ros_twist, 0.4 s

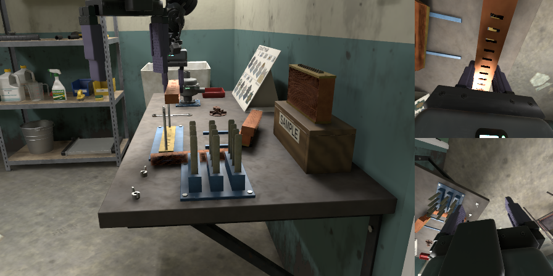R 463 2 315, 0 0 -100, 0 -100 0, 94. L 54 387 179, 0 0 -100, -64 -77 0, 39. Base. Camera 903 -254 374, -69 64 -33, 68 73 -2

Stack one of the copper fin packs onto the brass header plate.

right_twist: {linear: {x: 0.000, y: 0.000, z: 0.000}, angular: {x: 0.00, y: 0.00, z: 0.00}}
right_gripper: {position: 0.094}
left_twist: {linear: {x: -0.031, y: -0.048, z: 0.007}, angular: {x: 0.00, y: 0.00, z: 0.00}}
left_gripper: {position: 0.000}
cmd_vel: {linear: {x: 0.000, y: 0.000}, angular: {z: 0.000}}
